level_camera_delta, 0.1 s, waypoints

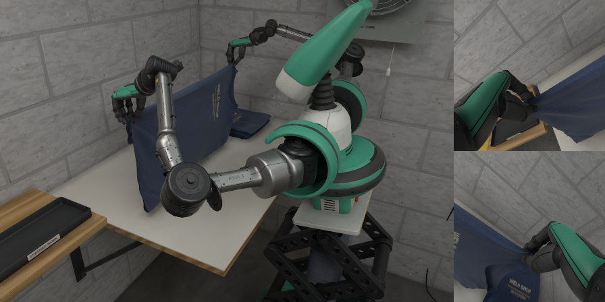R 26 388 1532, -27 96 12, -88 -29 38, 0, tips 16 37 124, 22 52 126, 5 51 125, -12 47 121, -28 85 110. L -276 408 972, -16 98 13, 86 21 -46, 0, tips 15 -35 125, 21 -51 126, 6 -51 125, -13 -47 122, -28 -48 109. Base. Camera 1563, 1 47 88, 100 -1 0

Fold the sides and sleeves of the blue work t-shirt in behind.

R504512496501501503500t505538478i497474486m500489494r500501500 L505513495499500498499t505457476i497525487m499511493r500500500l500500500 B500500500
